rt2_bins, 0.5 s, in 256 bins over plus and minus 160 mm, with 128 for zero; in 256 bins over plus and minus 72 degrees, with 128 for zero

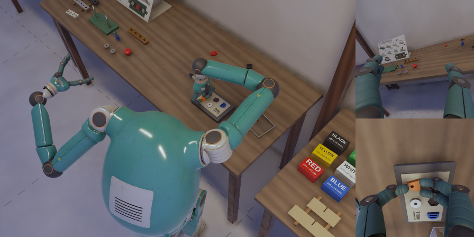R 421 -39 28, 0 0 -100, 91 -41 0, 19, tips 0 -20 130, 12 16 131, -12 16 130. L 262 499 221, 96 -27 -7, -27 -89 -35, 126, tips 0 75 145, 12 -74 147, -12 -74 147. Base. Camera -547 -493 1445, 48 30 -82, 41 -91 -10

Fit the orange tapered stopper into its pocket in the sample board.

0 128 128 128 128 128 128 218 128 124 130 128 131 129 128 130 129 128 128 128 128 128 128 0 128 128 128 128 128 128 128 128 128 128 128 128
